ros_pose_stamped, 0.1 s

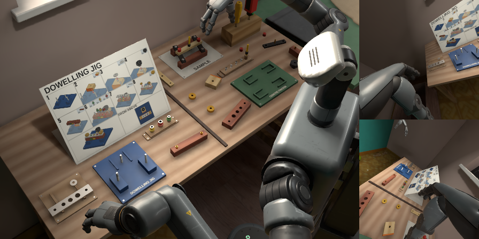R 494 -396 301, 0 1 -100, 50 86 1, 96, tips 17 -13 122, 29 106 123, 6 107 125, -13 40 67. L 395 436 280, 0 0 -100, -100 0 0, 96, tips 17 13 122, 29 -106 123, 6 -107 125, -18 -107 121. Base. Camera 55 770 1226, 29 -58 -76, -89 -46 1
right_pose: {position: {x: 0.4936, y: -0.3958, z: 0.3012}, orientation: {x: 0.261, y: 0.965, z: 0.004, w: 0.001}}
right_gripper: {position: 0.0960}
right_thumb: {thumb_x: 0.0169, thumb_y: -0.0130, thumb_z: 0.1218}
right_index: {index_x: 0.0291, index_y: 0.1060, index_z: 0.1235}
right_middle: {middle_x: 0.0056, middle_y: 0.1070, middle_z: 0.1246}
right_ring: {ring_x: -0.0131, ring_y: 0.0401, ring_z: 0.0674}
left_pose: {position: {x: 0.3945, y: 0.4357, z: 0.2798}, orientation: {x: 0.707, y: -0.707, z: 0.000, w: 0.000}}
left_gripper: {position: 0.0960}
left_thumb: {thumb_x: 0.0169, thumb_y: 0.0127, thumb_z: 0.1219}
left_index: {index_x: 0.0291, index_y: -0.1060, index_z: 0.1235}
left_middle: {middle_x: 0.0056, middle_y: -0.1070, middle_z: 0.1246}
left_ring: {ring_x: -0.0180, ring_y: -0.1070, ring_z: 0.1210}
base: {forward: 0.0000, left: 0.0000, turn_left: 0.000}

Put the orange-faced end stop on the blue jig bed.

right_pose: {position: {x: 0.4937, y: -0.3958, z: 0.2956}, orientation: {x: 0.253, y: 0.968, z: 0.004, w: 0.001}}
right_gripper: {position: 0.0893}
right_thumb: {thumb_x: 0.0169, thumb_y: -0.0045, thumb_z: 0.1238}
right_index: {index_x: 0.0281, index_y: 0.0975, index_z: 0.1245}
right_middle: {middle_x: 0.0056, middle_y: 0.0980, middle_z: 0.1246}
right_ring: {ring_x: -0.0129, ring_y: 0.0401, ring_z: 0.0666}
left_pose: {position: {x: 0.3945, y: 0.4356, z: 0.2799}, orientation: {x: 0.707, y: -0.707, z: 0.000, w: 0.000}}
